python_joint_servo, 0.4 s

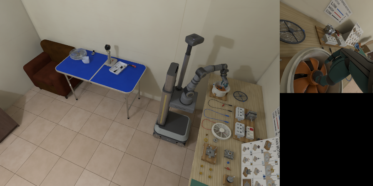R joints -26 7 22 96 -38 85 106, 395 196 126, -1 1 -100, 61 -79 -2, 29, tips 12 10 104, 13 68 106, 5 37 60. Torso joints 397. Base. Camera -9 -1300 1421, -24 61 -75, 93 37 0
arm.servo_j([-0.445, 0.129, 0.382, 1.682, -0.669, 1.489, 1.851])
arm.gripper.move(0.029)
arm.move_thumb(0.012, 0.010, 0.104)
arm.move_index(0.013, 0.068, 0.106)
arm.move_middle(0.005, 0.037, 0.060)
torso.move(0.397)
base.move(0.000, 0.000, 0.000)

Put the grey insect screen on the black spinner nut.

arm.servo_j([-0.297, 0.216, 0.344, 1.431, -0.525, 1.275, 1.309])
arm.move_index(0.013, 0.068, 0.105)
arm.move_middle(0.005, 0.037, 0.062)
